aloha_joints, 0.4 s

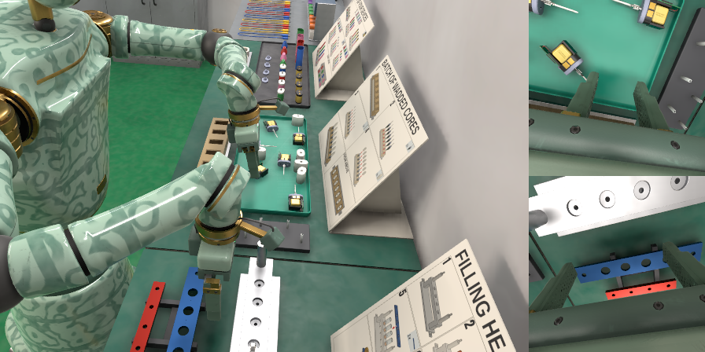R joints 97 64 -78 102 130 -120 79, 508 -355 100, 0 0 -100, 0 -100 0, 110. L joints 97 14 -82 94 -142 111 45, 537 5 84, 20 -5 -98, 6 -100 6, 46. Torso joints 227. Base. Camera 581 -816 678, -2 80 -60, 100 6 5
[1.700, 0.251, -1.436, 1.635, -2.485, 1.944, 0.790, 0.42, 1.693, 1.112, -1.357, 1.786, 2.264, -2.097, 1.384, 1.00, 0.227, 0.000, 0.000, 0.000]

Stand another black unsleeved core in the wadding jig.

[1.644, 0.192, -1.309, 1.371, -2.419, 1.983, 0.995, 0.42, 1.692, 1.112, -1.356, 1.785, 2.264, -2.096, 1.382, 1.00, 0.227, 0.000, 0.000, 0.000]
